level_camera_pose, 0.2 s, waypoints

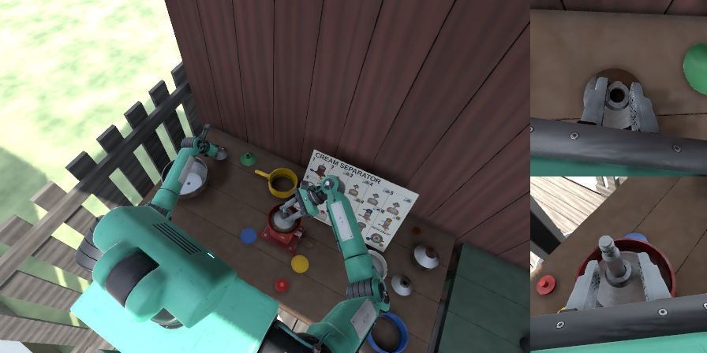R 58 1035 477, -79 57 -23, -27 2 96, 43. L -251 1181 905, 41 77 50, 77 0 -64, 25. Base. Camera 1227, -2 85 53, 100 2 0
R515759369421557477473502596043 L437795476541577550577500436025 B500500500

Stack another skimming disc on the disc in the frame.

R518756370 L438790475541577549577500436001
